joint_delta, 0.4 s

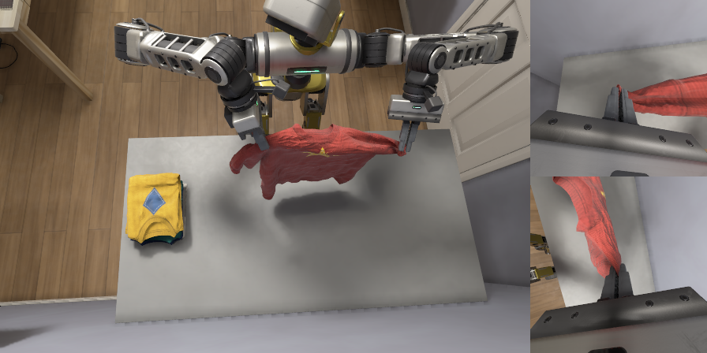R joints 153 48 -106 99 -51 84 -38, 389 -155 1259, 41 33 -85, 91 -2 42, 3. L joints 144 58 -95 125 -84 88 46, 395 204 1198, 70 -2 -71, -26 -94 -23, 4. Torso joints 361. Base. Camera 639 -195 1902, -26 6 -96, 8 100 4

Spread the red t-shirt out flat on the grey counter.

R500500500499500500499502 L500500500500500501499499 B500500500
